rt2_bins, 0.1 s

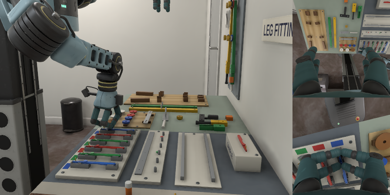R 269 -116 10, -8 2 -100, 22 97 0, 0, tips 19 -7 108, 19 7 108, -19 8 109, -19 -8 109. L 434 126 409, 0 0 -100, 0 -100 0, 112, tips 19 66 131, 19 -66 131, -19 -66 131, -19 66 131. Base. Camera 515 -957 316, -13 97 -23, 99 13 -1

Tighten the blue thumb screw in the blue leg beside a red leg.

0 131 130 128 127 128 83 255 128 128 128 128 128 128 128 128 128 128 128 128 128 128 128 128 128 128 0 128 128 128 128 128 128 128 128 128 128 128 128 128 128 128
